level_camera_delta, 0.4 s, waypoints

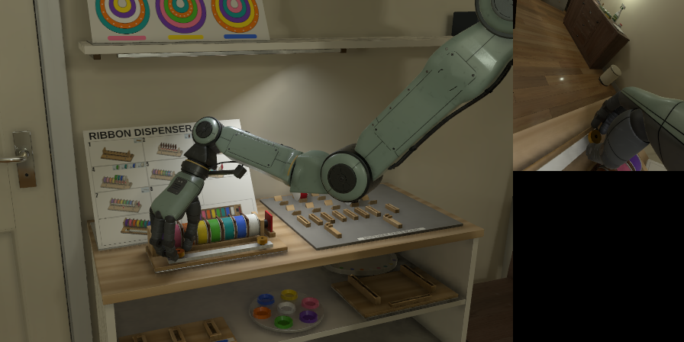R -172 495 1088, -3 99 10, -63 6 -77, 28, tips 20 33 149, 31 80 150, 8 80 150, -13 48 80. Base. Camera 542, 0 28 96, 100 0 0

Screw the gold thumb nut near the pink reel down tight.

R500502500500500500491t500505500i500495500m500495500r500500500 B500500500
